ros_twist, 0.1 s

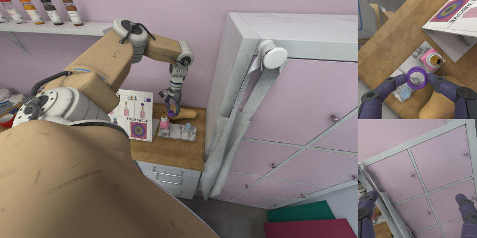R 334 -340 450, 78 63 -7, 55 -73 -40, 126, tips 0 -74 146, 0 74 147. L 368 467 190, -21 2 -98, 6 100 0, 30, tips 0 23 145, 0 -23 145. Base. Head 49 47. Camera 67 59 671, 45 52 -73, 75 -66 0

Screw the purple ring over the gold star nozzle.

right_twist: {linear: {x: 0.000, y: 0.000, z: 0.000}, angular: {x: 0.00, y: 0.00, z: 0.00}}
right_gripper: {position: 0.126}
right_thumb: {thumb_x: 0.000, thumb_y: 0.000, thumb_z: 0.000}
right_index: {index_x: 0.000, index_y: 0.000, index_z: 0.000}
left_twist: {linear: {x: -0.052, y: 0.104, z: 0.048}, angular: {x: -0.04, y: -0.01, z: 0.29}}
left_gripper: {position: 0.015}
left_thumb: {thumb_x: 0.000, thumb_y: 0.000, thumb_z: 0.000}
left_index: {index_x: 0.000, index_y: 0.000, index_z: 0.000}
cmd_vel: {linear: {x: 0.000, y: 0.000}, angular: {z: 0.00}}
head: {pan: 0.00, tilt: 0.00}
